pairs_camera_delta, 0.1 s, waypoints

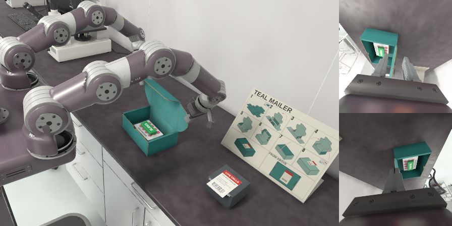R 78 25 1121, -36 45 82, -82 26 -51, 2. L -115 -153 1343, 19 97 15, 82 -24 52, 40. Base. Camera 838, 10 -82 -57

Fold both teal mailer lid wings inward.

R: position x=+0 y=+0 z=-1 rotation rx=+0.2 ry=-0.1 rz=-0.3 grip=-2 | L: position x=+0 y=+0 z=+0 rotation rx=+0.2 ry=+0.2 rz=-0.4 grip=-36 | base forward=+0 left=+0 turn_left=+0.0
